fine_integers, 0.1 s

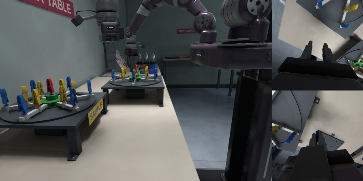R 475 -383 152, 0 -1 -100, 60 -80 1, 11. L 474 233 234, -1 0 -100, 37 -93 0, 36. Base. Camera 347 750 291, 9 -96 -27, -100 -8 -3
47515,-38291,15229,29730,9912,-32,1070,47369,23282,23370,-30835,-5966,113,3641,0,0,0

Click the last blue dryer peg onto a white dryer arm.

50065,-33240,16625,29096,11867,25,0,47361,23280,23372,-30845,-5968,121,3641,12,12,0
